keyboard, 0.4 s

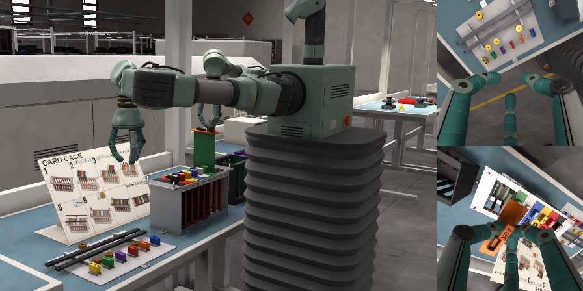R -25 277 1748, -4 100 -1, -57 -3 -82, 6, tips 0 -17 144, 4 6 143, -5 6 142. L -256 312 1346, 0 100 0, 56 0 83, 34, tips 0 25 147, 21 -12 147, -22 -12 147. Base. Camera 627, 0 20 98, 100 -2 0

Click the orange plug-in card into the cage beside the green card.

R> f70 w1 z42
